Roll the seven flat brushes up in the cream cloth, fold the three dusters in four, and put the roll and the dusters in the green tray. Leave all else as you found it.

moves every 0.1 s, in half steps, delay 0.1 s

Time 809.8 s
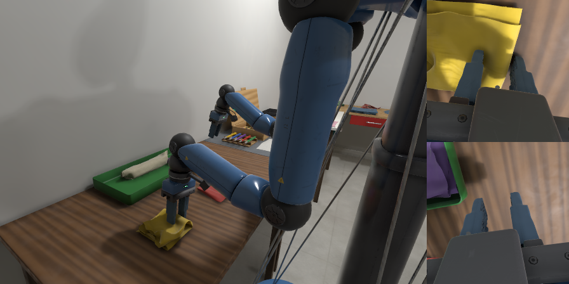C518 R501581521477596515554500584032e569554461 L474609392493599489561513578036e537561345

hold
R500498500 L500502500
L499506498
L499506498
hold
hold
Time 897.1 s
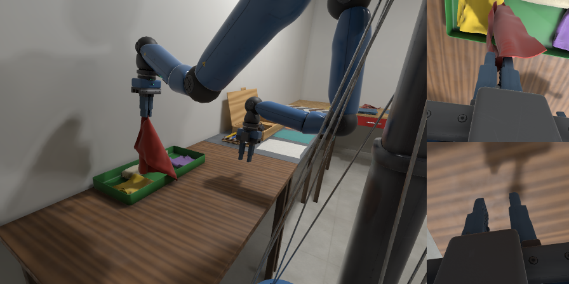C518 R535591468490599486416500554029e605535429 L437543451493600496554507584008e492507396

hold
hold
hold
hold
hold
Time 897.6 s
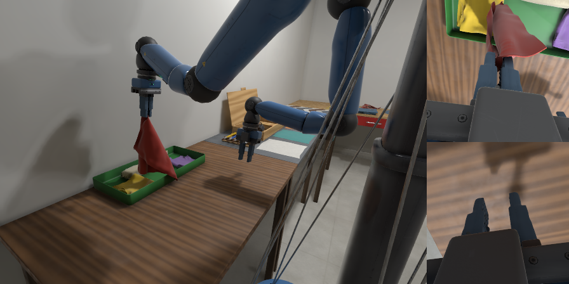C518 R535591468490599486416500554029e605535429 L437543451493600496554507584008e492507396

R496498498501510502506
R491498494501518504511
R486498491502524506500
R480498487502528506512
R474498482503530508500
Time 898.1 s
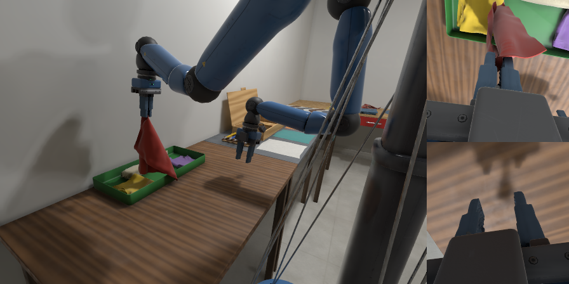C518 R533590467485598489425496566045e606535428 L437543451493600496554507584008e492507396

R468496481503530508505
R467496480503532508500
R465498476503534508505
R465498476503534508500
R463496477503534508505
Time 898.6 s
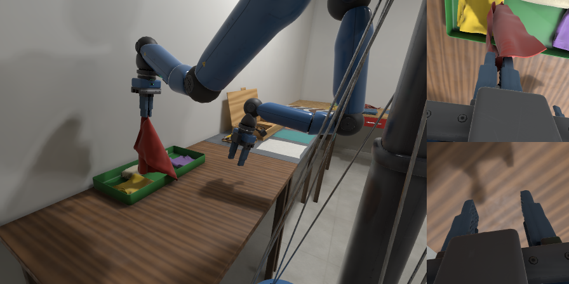C518 R523590461476597499451489587055e610535429 L437543451493600496554507584008e492507396

R463498477503534508500
R466498478503532508505
R466498478500528513500
R463498477495526516505
R459500475493526518500
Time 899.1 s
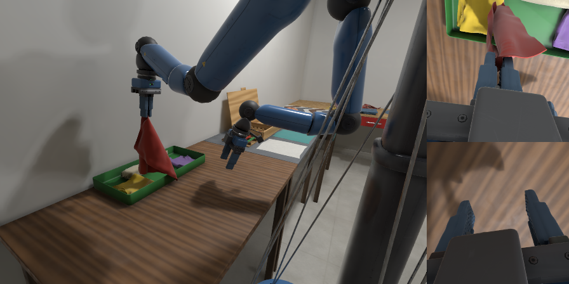C518 R513589455467594508480485597070e610535433 L437543451493600496554507584008e492507396

R455498473494528519504
R454498472494528519500
R453500470494526519505
R454500472493526518500
R455500473493526518504
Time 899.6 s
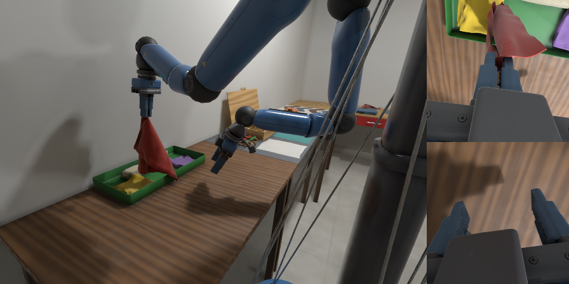C518 R501589448455589513505488599079e608535435 L437543451493600496554507584008e492507396

R458500474493526518500
R463500477495524516505
R468498481495522516500
R474498485496520515504
R480498490497518512500
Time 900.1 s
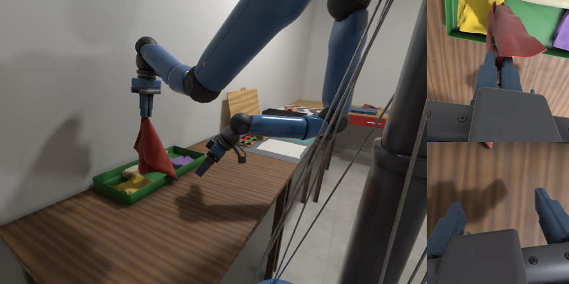C518 R491589442446581520529496595092e602536437 L437543451493600496554507584008e492507396

R488498494496516511500
R495500496498510507500
hold
hold
hold
R500494500 L500494500
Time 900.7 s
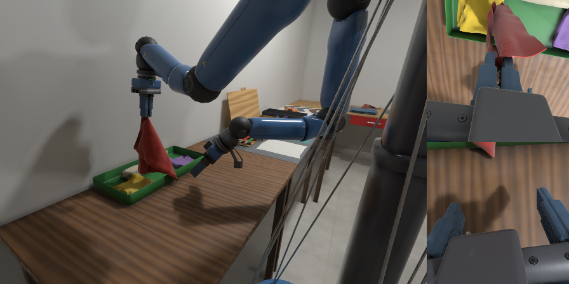C518 R488589441443578524539500592092e601536437 L437543451493600496554507584008e492507396

R500480500e500482500 L500482500e500482500
R500464500e500464500 L500464500e500464500
R500454500e500456500 L500452500e500456500
R502452499e500458500 L502450499e498456501
R502454499e500458500 L502454499e500458500
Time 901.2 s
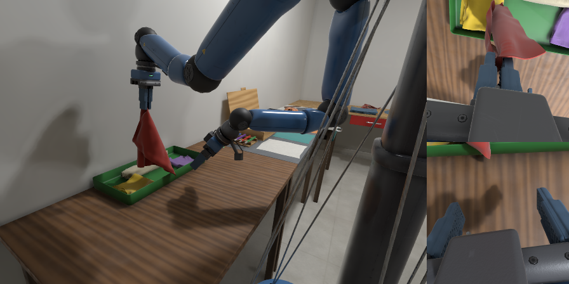C518 R488579441443578524539500592092e601528437 L437533451493600496554507584008e492498396

R500466500e500458500 L500466500e502460499
R500482500e500470500 L500482500e502474499
hold
hold
hold
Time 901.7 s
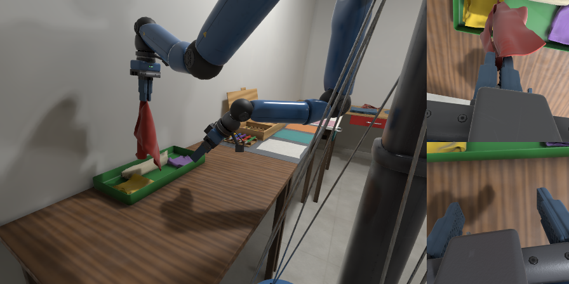C518 R488575441443578524539500592092e601521437 L437528450493600496554507584008e492493396

hold
hold
hold
hold
hold
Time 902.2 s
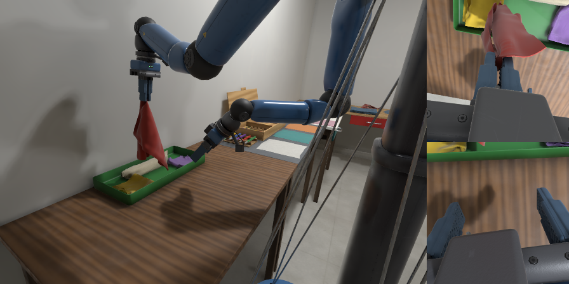C518 R488575441443578524539500592092e601522437 L437528451493600496554507584008e492493396

hold
hold
hold
hold
hold
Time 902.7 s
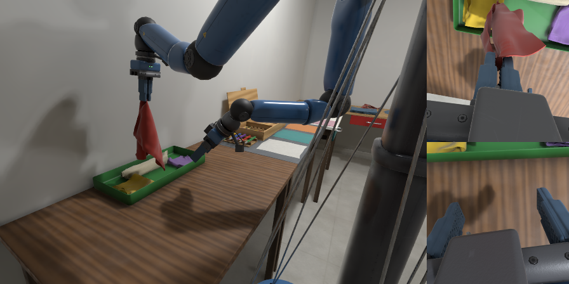C518 R488575441443578524539500592092e601522437 L437528451493600496554507584008e492493396

hold
hold
hold
hold
hold
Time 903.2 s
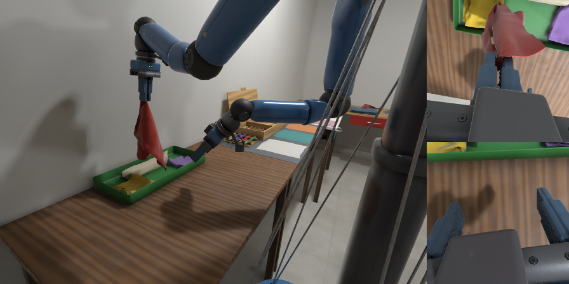C518 R488575441443578524539500592092e601522437 L437528451493600496554507584008e492493396

hold
hold
hold
hold
hold
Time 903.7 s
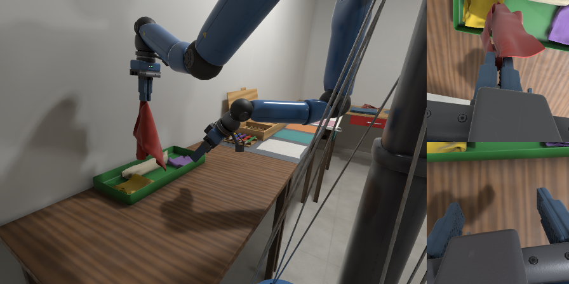C518 R488575441443578524539500592092e601522437 L437528451493600496554507584008e492493396

hold
hold
hold
hold
hold
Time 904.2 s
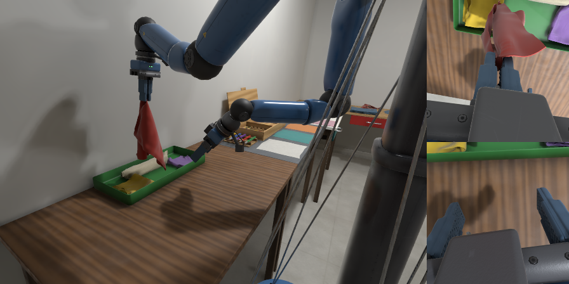C518 R488575441443578524539500592092e601522437 L437528451493600496554507584008e492493396

hold
hold
hold
hold
hold
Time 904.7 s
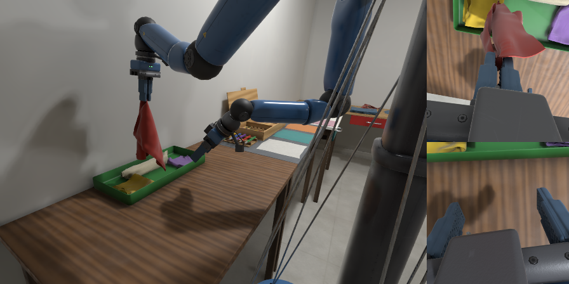C518 R488575441443578524539500592092e601522437 L437528451493600496554507584008e492493396

hold
hold
hold
hold
hold
hold
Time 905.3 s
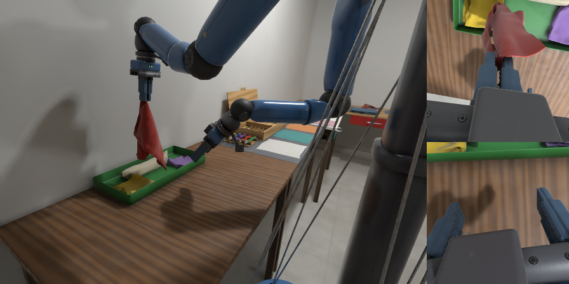C518 R488575441443578524539500592092e601522437 L437528451493600496554507584008e492493396

hold
hold
hold
hold
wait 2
R505500504500492497496
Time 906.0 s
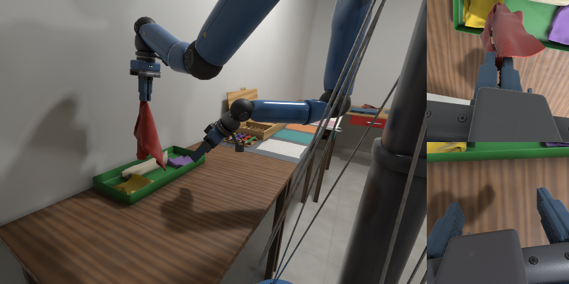C518 R488575441443578524539500592092e601522437 L437528451493600496554507584008e492493396

R510502507501482494491
R518504514501478492500
R526504521503476490487
R533506528503472488500
R537508533503470488495
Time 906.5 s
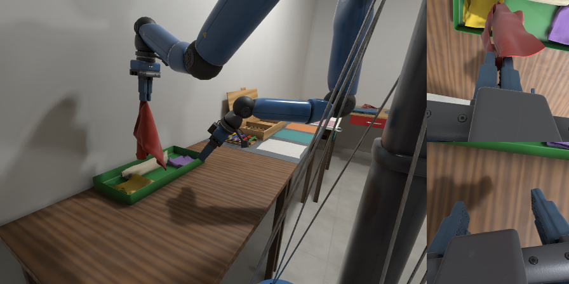C518 R493576444445582515521496598079e604521436 L437528451493600496554507584008e492493396

R541508535503468488500 L504500495502506503500
R543508535503468488496 L510500490504514505500
R545508537505468486500 L518500481503518508500
R545510537505466486495 L525500474504520509500
R541510535505466486500 L532502466506524508500
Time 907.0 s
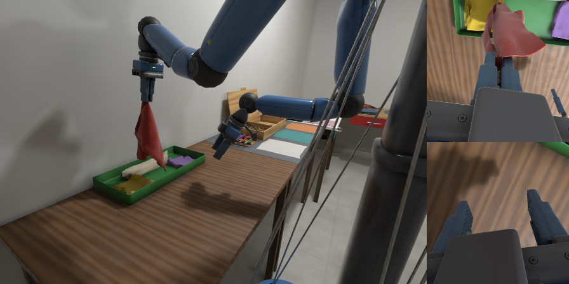C518 R505578454453588501490493599065e609520433 L440528448489599500562507578008e495497392

R537508533505468486495 L534502462506524508500
R532508529503468488500 L536502458506524511500
R525508524502468489496 L537502455506526511500
R520506517499470496500 L535502457506526511500
R515504514495472504496 L532502459504526509500
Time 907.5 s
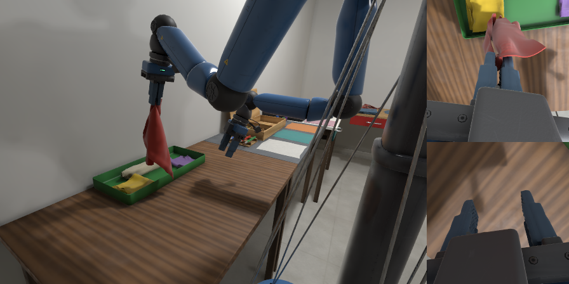C518 R513580462464593490459494591056e606521431 L450529436480598510578510561008e506510380

R512504513493472508500 L529504456502528509500
R511506512492472509495 L525506454496530508500
R513506510492470509500 L522506449493530508500
R512504509492470509496 L519506446493532508500
R510504510493472508500 L518508444493532510500
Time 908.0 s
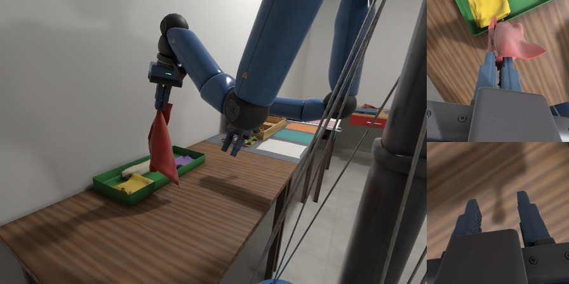C518 R517582465462588471434496575043e601521431 L458530422476596515592518534008e518518364

R510504507493472508496 L519508441493532510500
R509502506493474508500 L517508440494532509500
R508502504492476506495 L516508441493532508500
R504502502494480505500 L517506445492532509500
R503502500496484505500 L516506448493530510500
